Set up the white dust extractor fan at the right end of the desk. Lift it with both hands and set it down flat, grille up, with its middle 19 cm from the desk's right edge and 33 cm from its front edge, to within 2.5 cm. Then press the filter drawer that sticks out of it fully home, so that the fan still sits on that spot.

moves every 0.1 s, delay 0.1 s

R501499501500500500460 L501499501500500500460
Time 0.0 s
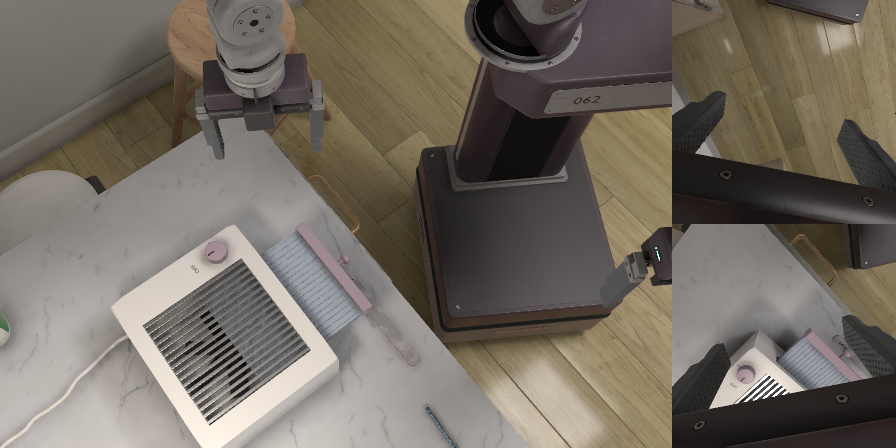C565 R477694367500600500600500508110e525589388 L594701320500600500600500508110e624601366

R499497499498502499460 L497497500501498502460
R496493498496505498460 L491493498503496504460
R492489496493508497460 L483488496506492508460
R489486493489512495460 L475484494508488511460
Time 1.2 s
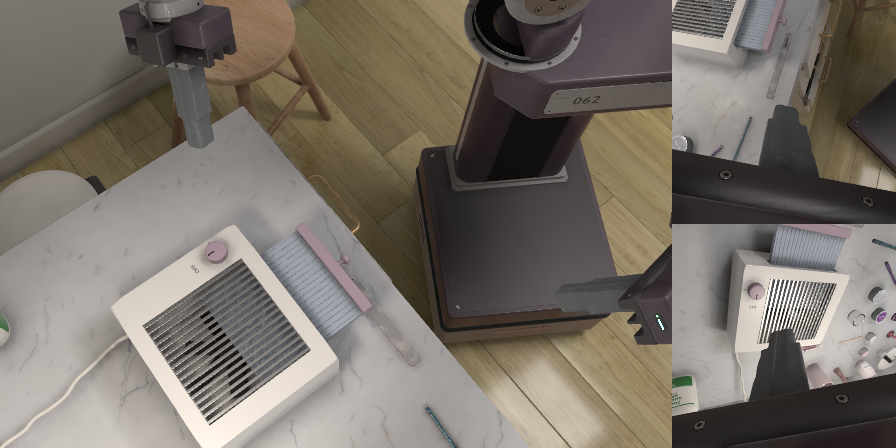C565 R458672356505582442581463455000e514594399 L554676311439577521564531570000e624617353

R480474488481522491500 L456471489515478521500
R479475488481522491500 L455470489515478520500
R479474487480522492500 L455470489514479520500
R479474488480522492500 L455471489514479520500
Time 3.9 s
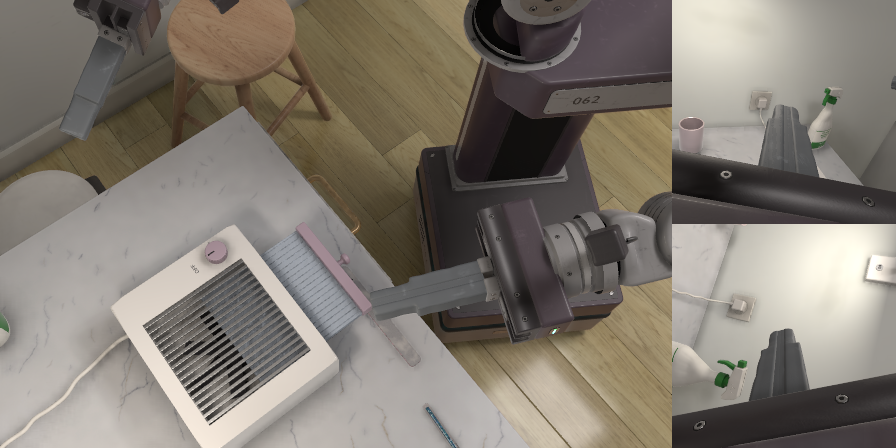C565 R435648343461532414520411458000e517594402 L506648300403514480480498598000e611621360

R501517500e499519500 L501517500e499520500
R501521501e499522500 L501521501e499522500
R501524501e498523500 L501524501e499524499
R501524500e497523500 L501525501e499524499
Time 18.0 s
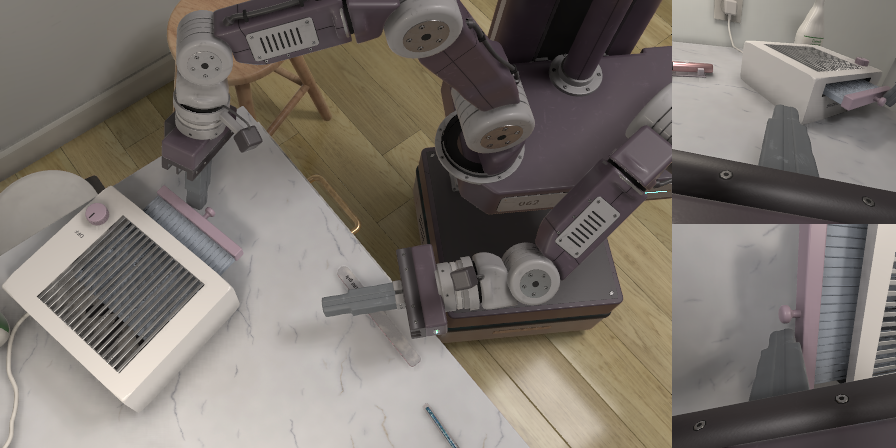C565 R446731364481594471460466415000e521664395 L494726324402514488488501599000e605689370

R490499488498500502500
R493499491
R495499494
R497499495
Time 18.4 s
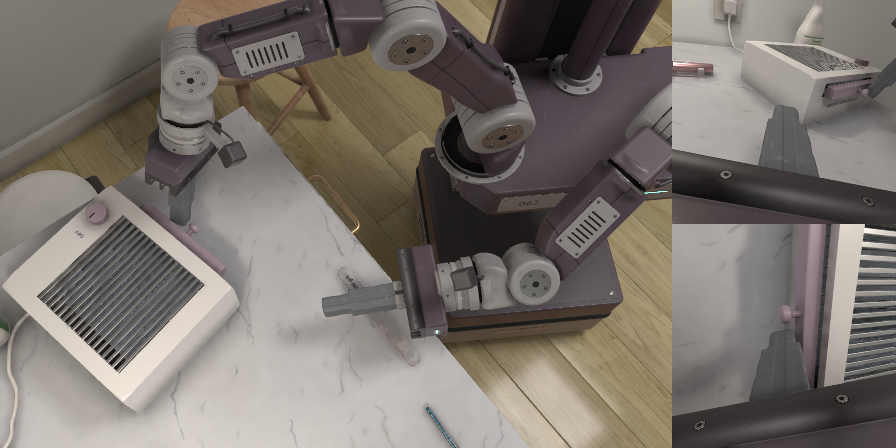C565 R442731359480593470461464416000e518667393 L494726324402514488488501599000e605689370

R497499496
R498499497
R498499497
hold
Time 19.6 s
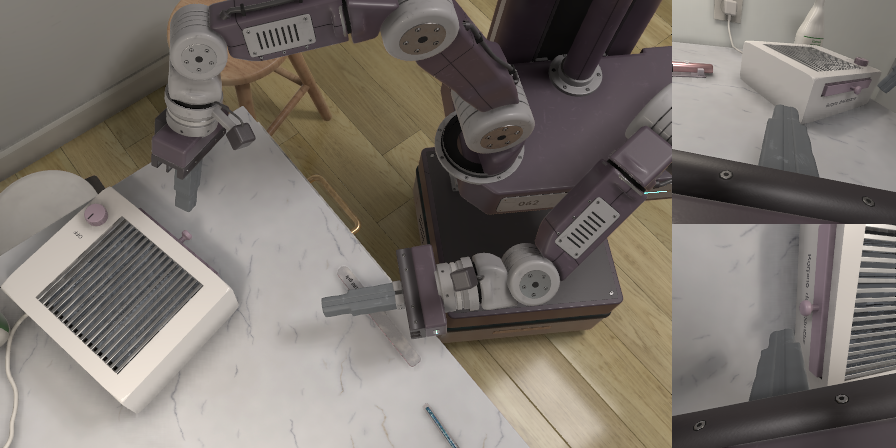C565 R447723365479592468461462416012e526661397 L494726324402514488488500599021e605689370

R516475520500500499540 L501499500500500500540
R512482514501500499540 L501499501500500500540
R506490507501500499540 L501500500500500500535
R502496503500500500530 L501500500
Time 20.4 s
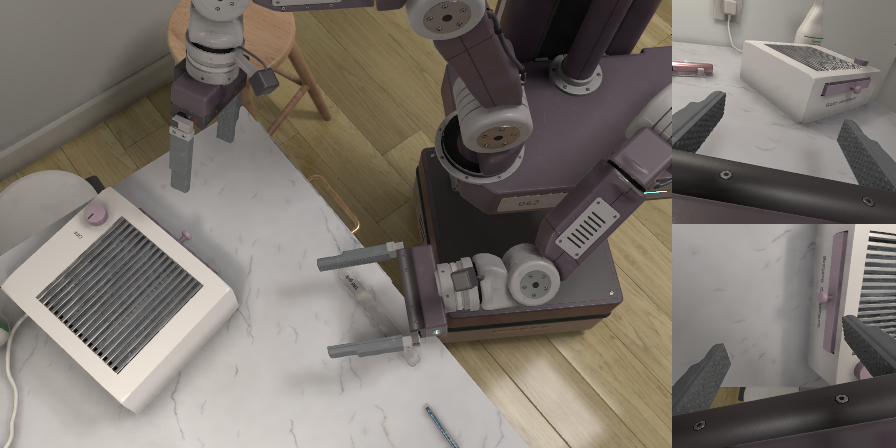C565 R453714373479593468461463416110e530659400 L494726324402514489488501599110e605689370

hold
hold
hold
hold
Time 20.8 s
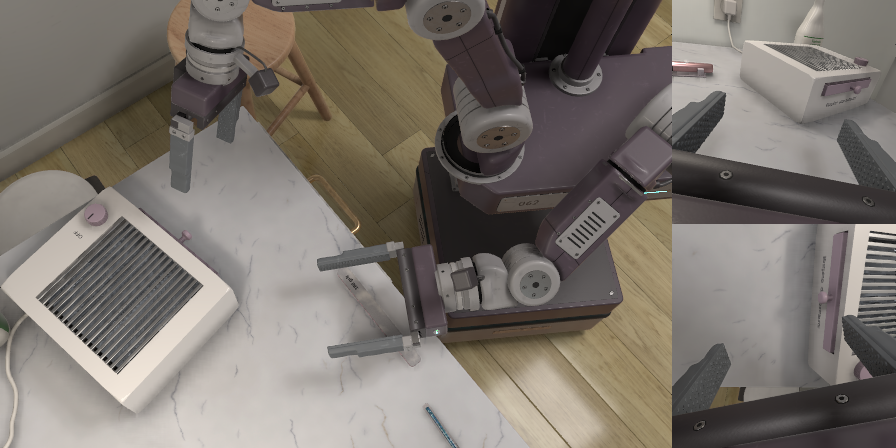C565 R453714373479593469461463416110e530659400 L494726324402514489488501599110e605689370

hold
hold
hold
hold
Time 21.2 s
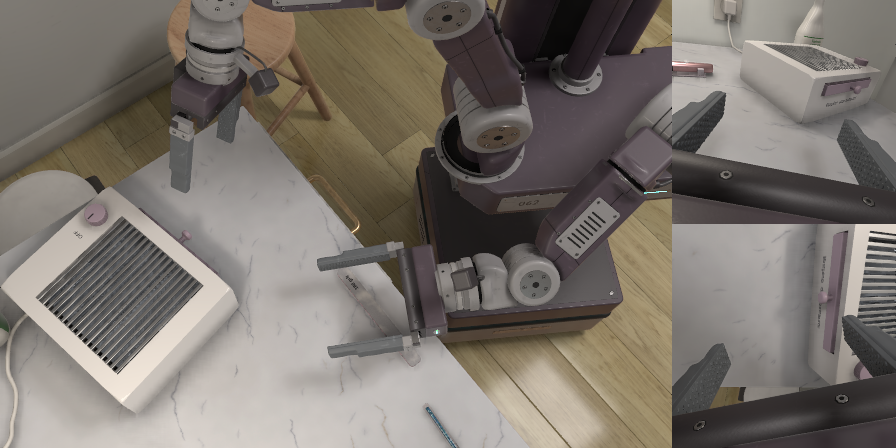C565 R453714373479593469461463416110e530659400 L494726324402514489488501599110e605689370

done
